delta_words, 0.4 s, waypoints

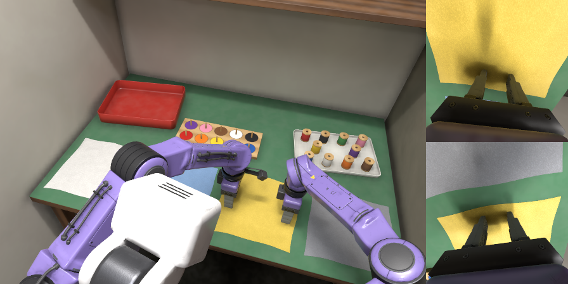R 251 885 566, 0 100 0, -30 0 -96, 44. L 74 885 622, 0 100 0, -30 0 -96, 44. Base. Camera 1699, 1 71 70, 100 -2 0

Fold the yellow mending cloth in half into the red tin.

R right 1 down 3 away 1 tipaway 0 close 4 L down 4 tipaway 0 close 4 B500500500
